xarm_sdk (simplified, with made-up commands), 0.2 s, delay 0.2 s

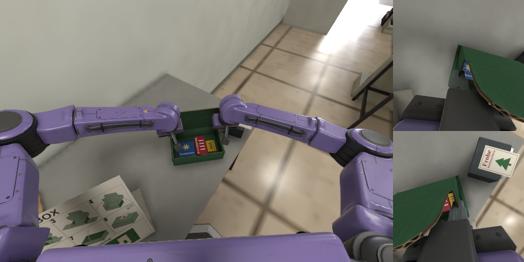R 544 -131 172, 33 3 -94, 3 -100 -2, 2. L 521 83 173, 33 4 -94, 18 -98 2, 2. Base. Head -3 54. Camera 124 -3 749, 58 -3 -81, -5 -100 0
right.set_servo_cartesian([543.7, -130.8, 172.4, -178.6, -19.3, 1.1])
right.set_gripper_position(17)
left.set_servo_cartesian([521.1, 83.4, 173.4, 178.9, -19.2, 10.9])
left.set_gripper_position(17)
base.move(0.0, 0.0, 0.0)
head.move(-2.8, 54.4)

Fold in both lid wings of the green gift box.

right.set_servo_cartesian([508.7, -134.5, 127.4, -175.7, -43.5, -0.6])
right.set_gripper_position(143)
left.set_servo_cartesian([486.4, 79.3, 126.5, 175.2, -43.8, 13.3])
left.set_gripper_position(0)
head.move(-2.7, 54.4)
